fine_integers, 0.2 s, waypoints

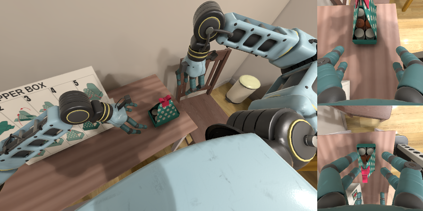R 325 -286 228, 0 0 -100, -100 5 0, 44, tips 18 -30 131, 19 30 131, -19 30 131, -19 -30 131. L 335 -48 144, -3 -59 -81, -100 5 0, 99, tips 19 58 131, 19 -58 131, -19 -57 131, -19 58 131. Base. Head -29 57. Camera 114 -35 555, 47 -26 -84, -48 -88 0
32519,-28633,22785,21698,-22712,18,4403,1806,-3040,13130,1857,2983,13055,-1857,2980,13064,-1857,-2992,13118,33518,-4819,14430,18105,-18997,5890,9931,1868,5767,13139,1857,-5784,13111,-1857,-5749,13089,-1857,5785,13099,0,0,0,-5048,9990

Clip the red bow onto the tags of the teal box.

done
